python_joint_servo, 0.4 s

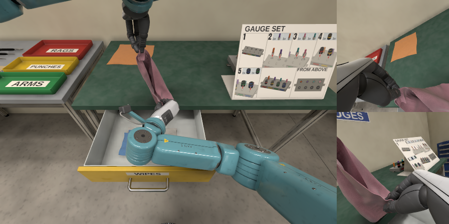R joints 56 0 -79 98 -30 -113 143, 536 24 936, 82 25 -51, 39 -90 18, 0, tips 16 41 126, 22 52 126, 5 47 125. L joints 122 13 -93 80 73 -100 93, 589 82 1115, 1 0 -100, -85 -52 -1, 0, tips 16 -46 122, 19 -57 125, 4 -50 122. Torso joints 259. Base. Head 0 49. Camera 166 0 1311, 66 0 -75, 0 -100 0
right.servo_j([0.981, -0.008, -1.376, 1.718, -0.518, -1.970, 2.498])
right.gripper.move(0.000)
right.move_thumb(0.016, 0.041, 0.126)
right.move_index(0.022, 0.052, 0.126)
right.move_middle(0.005, 0.047, 0.125)
left.servo_j([2.122, 0.234, -1.615, 1.396, 1.271, -1.749, 1.626])
left.gripper.move(0.000)
left.move_thumb(0.016, -0.046, 0.122)
left.move_index(0.019, -0.057, 0.125)
left.move_middle(0.004, -0.050, 0.122)
torso.move(0.259)
base.move(0.000, 0.000, 0.000)
head.move(0.000, 0.850)

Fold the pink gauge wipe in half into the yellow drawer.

right.servo_j([1.055, 0.113, -1.341, 1.893, -0.331, -1.942, 2.264])
right.move_thumb(0.019, 0.075, 0.110)
right.move_index(0.018, 0.028, 0.115)
right.move_middle(0.005, 0.037, 0.119)
left.servo_j([2.091, 0.419, -1.578, 1.590, 1.254, -1.597, 1.401])
left.move_thumb(0.019, -0.067, 0.111)
left.move_index(0.020, -0.038, 0.117)
left.move_middle(0.004, -0.048, 0.121)
